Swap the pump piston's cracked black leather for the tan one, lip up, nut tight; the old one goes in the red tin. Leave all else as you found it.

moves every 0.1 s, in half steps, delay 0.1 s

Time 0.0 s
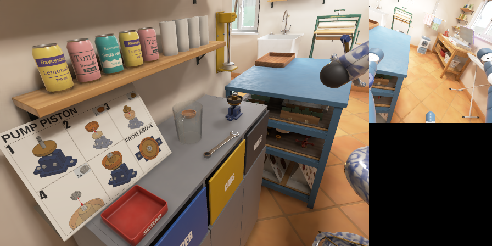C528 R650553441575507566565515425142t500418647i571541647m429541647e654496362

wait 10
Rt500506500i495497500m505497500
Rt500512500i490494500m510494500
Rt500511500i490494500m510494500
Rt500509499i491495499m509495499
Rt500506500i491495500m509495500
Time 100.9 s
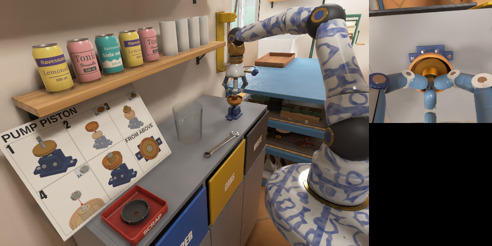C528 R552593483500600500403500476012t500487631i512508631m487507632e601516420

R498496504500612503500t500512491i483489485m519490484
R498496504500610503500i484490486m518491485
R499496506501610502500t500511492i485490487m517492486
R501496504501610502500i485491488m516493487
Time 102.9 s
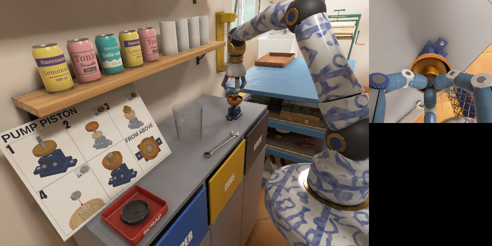C528 R552593483500600500580500440011t500486632i511507631m488507632e580509409

Rt500499500i500499500m500499500e502500499
R501498502500506500500t500498500i501500500m499500500
Rt500497500i502501500m498501500
R498500501500500500500t500497500i503502500m498501499
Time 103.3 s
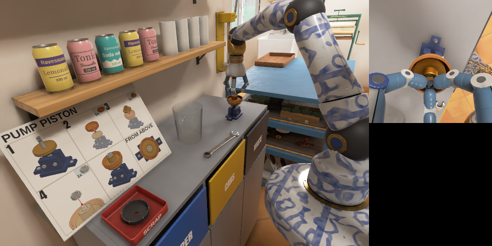C528 R552593484500600500562500422013t500485632i512506632m486507633e579509409

R499500498t500496500i504503500m497502499
Rt500495500i505503500m495503500
Ri505503501
Rt500497501
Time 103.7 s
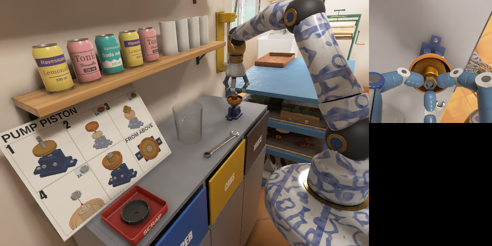C528 R552593484500600500562500422023t500480632i516509632m483509632e579509409

R500500500500492500500
R501500502500456500500
R501500502500414500500m500501500
R501500502500394497500
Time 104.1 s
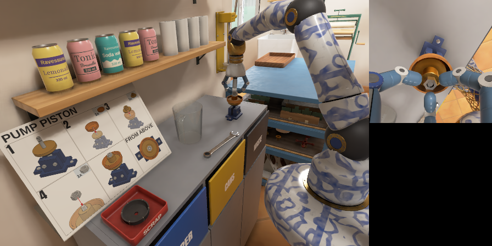C528 R552593484500600500577500436028t500478633i519511632m481510632e580509409

R501500502500390497500
R500500500502390499500
R501500502500390500500e523502510
R501498502500390497500
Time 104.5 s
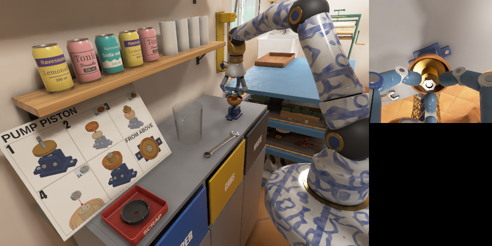C528 R552593484500600500599500511028t500478633i519511632m481511632e583509411

R501500502500390497500
R500500500499390498500
R497500500499390498500
R498500501500390500500e523506513
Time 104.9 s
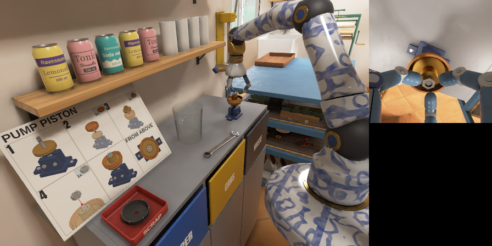C528 R552593484500600500561500580028t500478633i519511632m481511632e587510412

R498500501502390499500
R500500500500390497500
R499500498500390497500
R500500500499390498500e524510514
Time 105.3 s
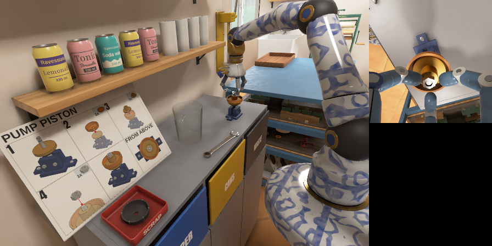C528 R552593484500600500485500599028t500478633i519511632m481511632e591511414

R500500500499390498500
R500500500499390498500
R499500498500390497500
R500500500500390497500
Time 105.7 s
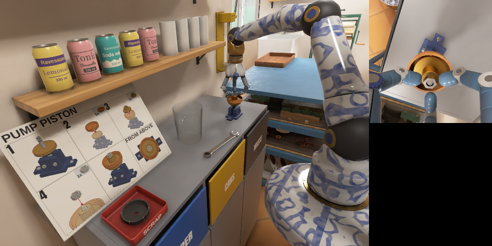C528 R552593484500600500418500557028t500478633i519511632m481511632e595513417

R499500498499390498500e524512514
R499502498499390498500
R502502499499390498500
R500500497500390500500
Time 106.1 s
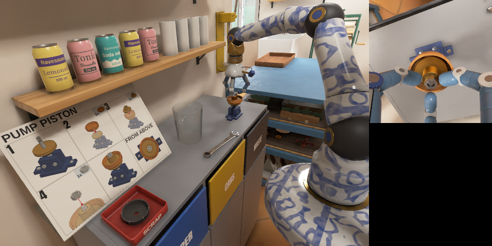C528 R552593484500600500402500481028t500478633i519511632m481511632e599515420

R500500497500390500500t500503500i498499500m502499500e526516513
R502500499500388497500t500506500i496498500m504498500
R503500500500396497500
R500500500500434500500t500504500i496497500m504497500
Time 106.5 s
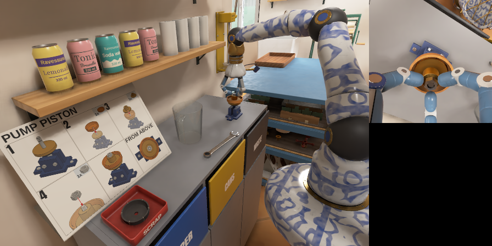C528 R552593484500600500446500416022t500482633i517510632m483510632e604518422

Rt500504500i496497500m504497500
R499500498500496500500i496498500m504497500
R500500500500508500500t500504497i493496496m506496496
R500500500500546500500t500510492i485492488m515492488
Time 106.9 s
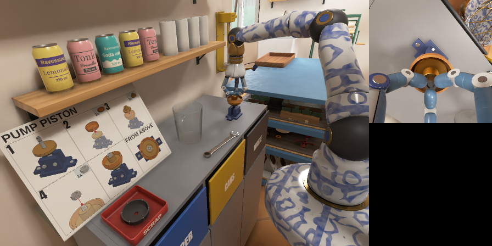C528 R552593484500600500463500407013t500485633i513507633m487507633e606519423

R500500500500586500500t500515487i480489481m520489481
R498500501500606500500t500512491i483490484m518490484e483488488
R498498501500610503500t500511492i484490486m517491486
R498498501500610503500t500510493i485491487m516491487
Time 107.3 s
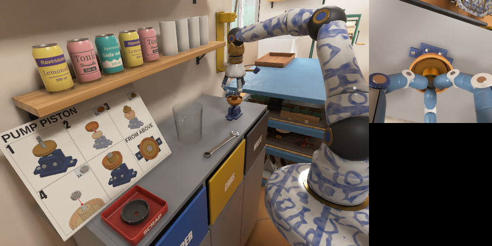C528 R552593484500600500417500445011t500487631i512507632m487507632e603517422

R497498502501612502500m515492488
R498498504501612502500t500509494i486492488m514492488
R498498504501610502500i486492489m514493489
R498498504500610503500t500508494m513493489e483492491
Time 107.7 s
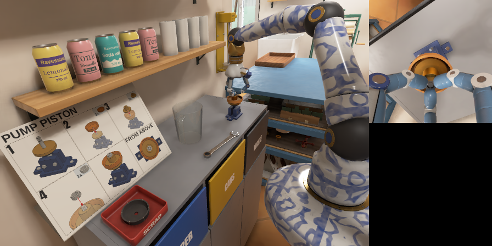C528 R552593483500600500403500522011t500487631i512507632m488507632e598514418

R499498506500610503500i487493489m513493490
R499498506501610502500
R501498504501610502500
R501498504500610503500
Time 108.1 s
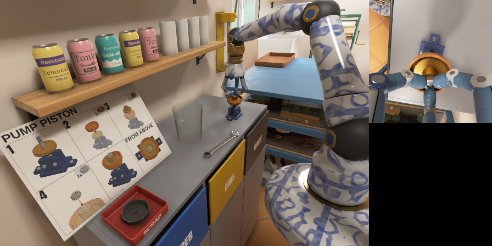C528 R552593484500600500448500585011t500486632i512506632m488506631e594512416

R501498504500610503500t500511493i486493488m514494489
R501498504501612502500e485496494
R502498503501612502500
R502498503500610503500
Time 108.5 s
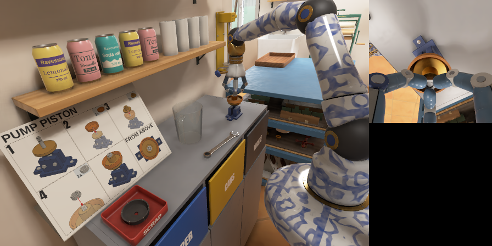C528 R552593484500600500526500597011t500485632i512506632m488506631e590511414

R502498503498610501500
R502498503500610500500
R502498503501610502500
R501498502501610502500t500510493i487493489
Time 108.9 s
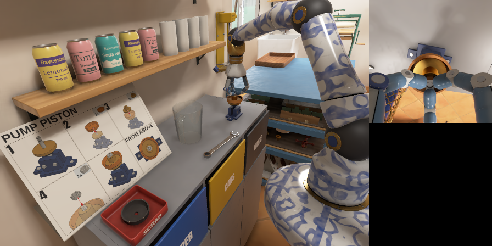C528 R552593484500600500588500548011t500486632i512506632m488506631e586510412

R501498502500612503500
R501498502500612503500i487493490m513494490e488498494
R501498502500610500500
R501498502500610500500
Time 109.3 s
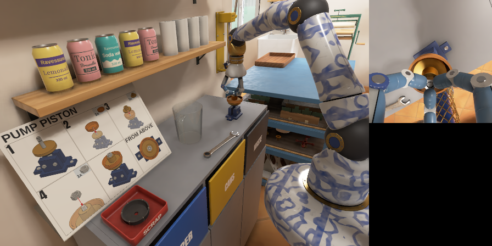C528 R552593483500600500595500470011t500486632i512506632m488506632e582509410

R501498502501602502500t500507496i490495493m510495493
R501498502501566502500t500502499i497498498m504498498
Rt500499500i501500500m499500500
R501498502t500498500
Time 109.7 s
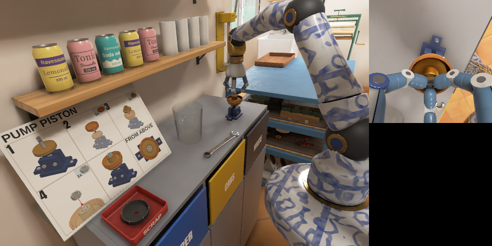C528 R552593483500600500562500422011t500486632i512506632m488506632e579509409

Rt500497500i502501500m498501500
Rt500496500i503502500m498501500
Rt500494500i506503500m495503500
Ri505503500
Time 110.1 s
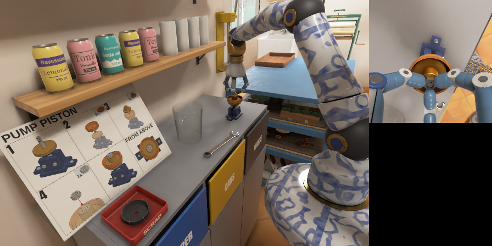C528 R552593484500600500562500422017t500482632i514507632m485507632e579509409

Ri504503501m496503501
R500500500500488500500
R500500500499448498500t500499501
R500500500499410498500m500501500
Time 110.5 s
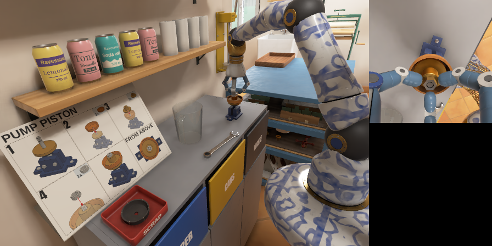C528 R552593484500600500568500427027t500478632i518510632m481510633e579509409

R500500500502392499500e523500510
R501498502502388499500
R501498502500388497500
R500500503499390498500
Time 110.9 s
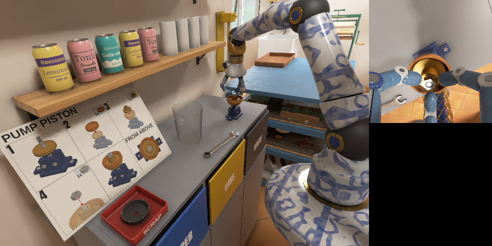C528 R552593484500600500600500496028t500478633i519511632m481511633e583509410

R498500501499390498500
R501500502502390499500
R500500500502390499500e523504510
R500500500499390498500
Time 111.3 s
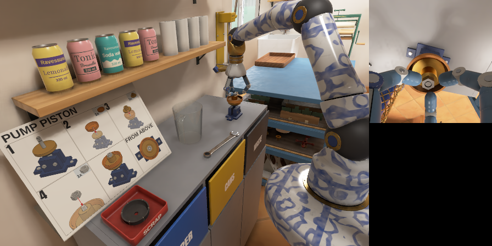C528 R552593484500600500572500569028t500478633i519511632m481511633e586510412

R500500500499390498500
R497500500499390498500
R500500500500390497500
R500500500502390499500
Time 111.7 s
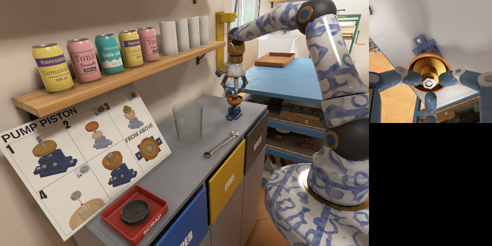C528 R552593484500600500500500600028t500478633i519511632m481511633e590511414

R500500500500390500500e526508513
R499500498499390498500
R500500500500390497500
R499500498500390497500
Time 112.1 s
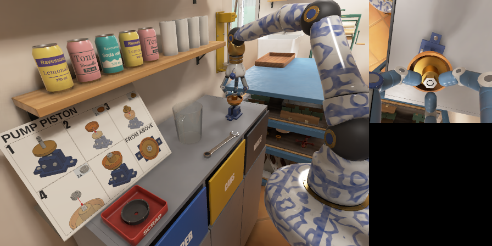C528 R552593484500600500428500569028t500478633i519511632m481511633e594513416

R499500498500390497500
R500500500499390498500e525514516
R499500498499390498500
R502500499499390498500
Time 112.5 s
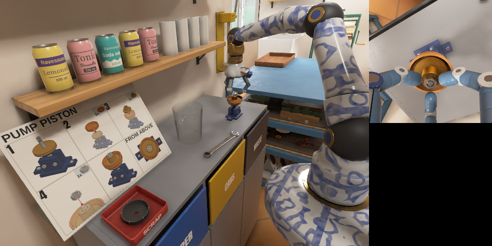C528 R551593484500600500400500496028t500478633i519511632m481511633e598515419

R500500497500390497500
R502500499502390499500t500505500i497498500m503498500
R502500499499390498500t500506500i496498500m504497500e525520516
R502500499499404498500i496498500m504497500
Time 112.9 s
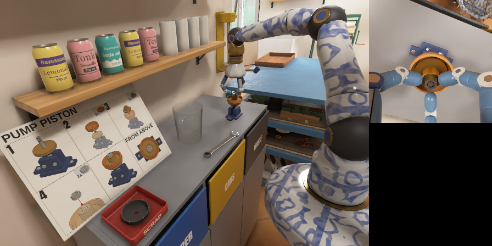C528 R552593484500600500434500425024t500480633i517510633m482510633e603517421

R500500500500442500500t500504500i496498500m505497500
Rt500504500i496497500m505497500
Rt500504500i496497500m505498500
Rt500505500i496497500m501500500
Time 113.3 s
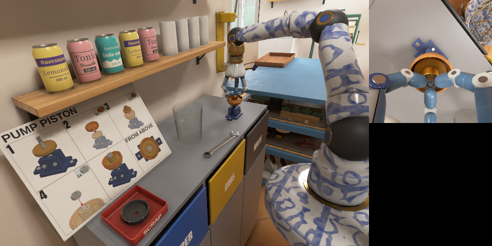C528 R552593484500600500464500407013t500485633i513507633m487507633e606520423

Rt500501498i498499498m503498497
R500502500500514500500t500503497i495497496m506496496
R500502500500552500500
R500502500500588500500i496498497m505497497
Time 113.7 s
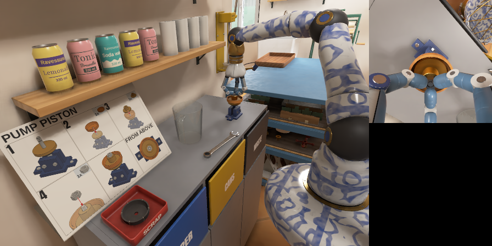C528 R552593484500600500457500410012t500486632i512507632m488507633e605519423

R498502501498604501500
R500502503500608503500e483488491
R500502503501608502500
R500500503501608502500
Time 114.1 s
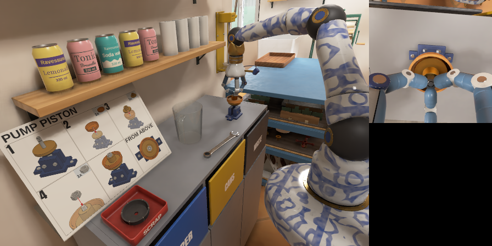C528 R552593484500600500407500463011t500487632i513507632m488507632e602516421

R500500503500608503500
R500500503500606503500i494498497
R500500503498606501500i493497496m505496497
R500500503500608500500e482494494
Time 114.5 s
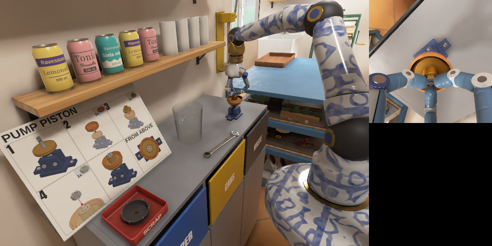C528 R552593484500600500408500539011t500486632i513507632m489507632e597513418

R498500504501608502500t500504498i492496495m506496496
R500500503501608502500t500505497i491496495m507496495
R501500504500608503500
R501500504500606503500t500507496i490496493m508496494
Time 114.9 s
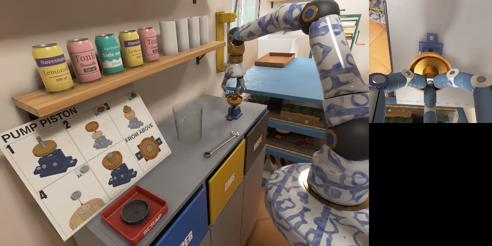C528 R552593484500600500462500592011t500486632i512506632m489506632e593512416

R501500504501606502500i489496493m509495494
R500500503501608502500
R500500503501608502500t500509494i488495491m510495492e487496493
R501500504501608502500
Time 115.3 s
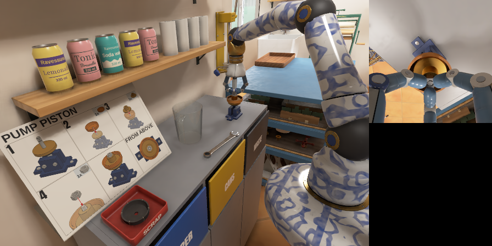C528 R552593484500600500537500593011t500485633i512506633m489506633e589510414

R501500504501608502500t500510494i487494490m512494491
R500500503501600502500
R501500504500578503500i486494489m513493490
R501500504500558500500t500511493i485493488m514493489
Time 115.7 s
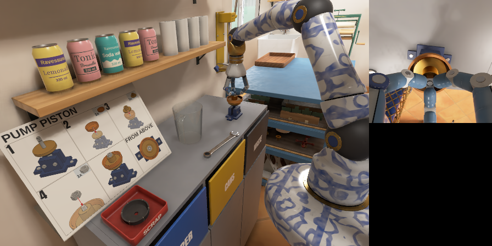C528 R552593483500600500590500544011t500486633i512506633m489506633e586510412

R501500504500550500500
R501500504500550500500t500512492i484492487m515492488
R501500504501548502500i483492486m516491487
R501500504501542502500t500509495i488494491m511494492
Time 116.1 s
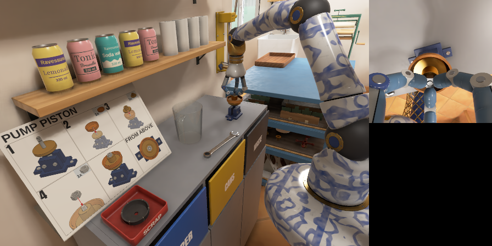C528 R552593483500600499600500509011t500486633i512506633m489506633e583509411

R501500504500526500500t500502499i497499498m503498498
Rt500499500i500501500m499500500
Rt500498500i501501500m499500500
Rt500498499i503502500m498501499
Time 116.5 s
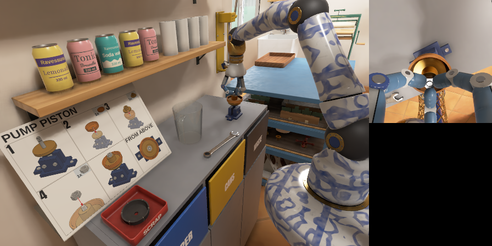C528 R552593484500600500600500493012t500485633i512506632m487507633e582509411

Rt500497499
Rt500494500i506504500m493504500
Rm494504500
Rm496503500
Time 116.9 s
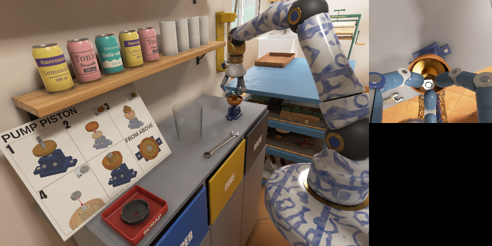C528 R552593484500600500600500493022t500480632i516509632m483509633e582509411

hold
R500488500
R500470497
R498464491504492502500t500496500i504503500m496503500
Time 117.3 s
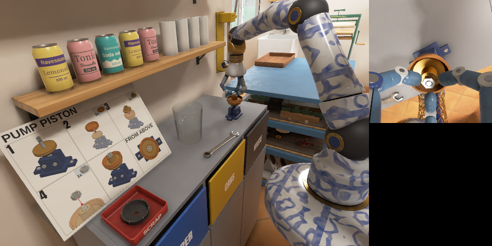C528 R552592484500600500600500493028t500478633i519510633m481511632e582509411

R492476481508478504500t500491500i508505500m492505500
R490488472511468504500i508505500
R490496467512464503500
R488498466514462504500
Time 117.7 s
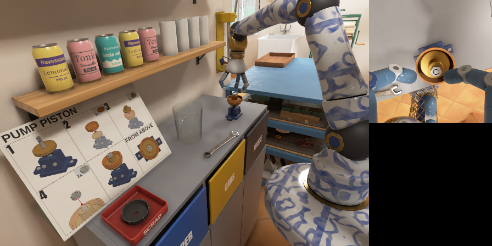C528 R551587480497600506599502510044t500470633i526515633m474515632e584505405

R487500467514462504500
R488500469514462502500
R488500469514464502500
R488500466513464500500
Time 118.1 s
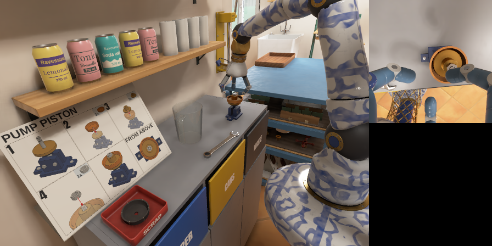C528 R548587473492599515593502537047t500469633i527516633m473516632e587500395

R490502467514464499500
R488504469513462497500
R487504467510462497500
R488506466509462495500
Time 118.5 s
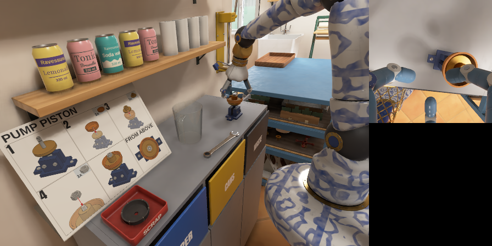C528 R545588467488597521579496561047t500469633i527516633m473516632e589496387

R487510464508462494500
R487512467507462489500
R485514468505462491500
R487514467504462489500
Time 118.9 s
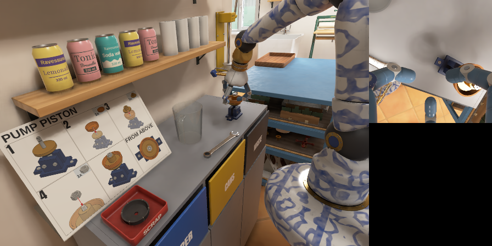C528 R542590460487596524559488580047t500469633i527516633m473516632e590495382

R487514467504464489500
R487516467501462489500
R487516467500462490500
R487518467500462490500
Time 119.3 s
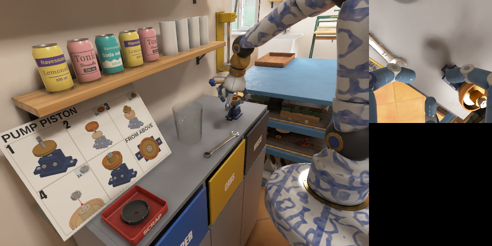C528 R540593452487597522533483593047t500469633i527516633m473516632e590494379

R485518468501462489500
R485518468498462488500
R486518470498462488500
R487520467496462488500e500504513
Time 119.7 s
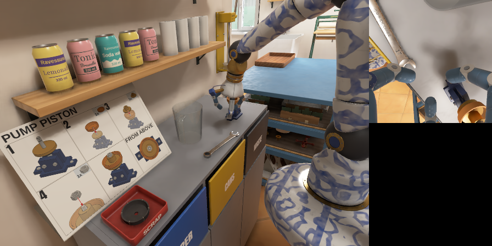C528 R537597446489598519505482598047t500469633i527516633m473516632e589494379

R487520467496462488500
R486520470495464491500
R485522468495462491500
R485522468494462489500
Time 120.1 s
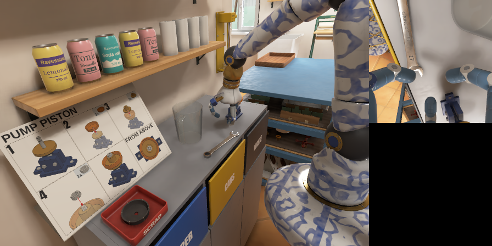C528 R534601439492599513477485596047t500469633i527516633m473516632e589495381

R486522470494462489500
R486522470493462491500
R488522469491462492500
R486522470491464492500
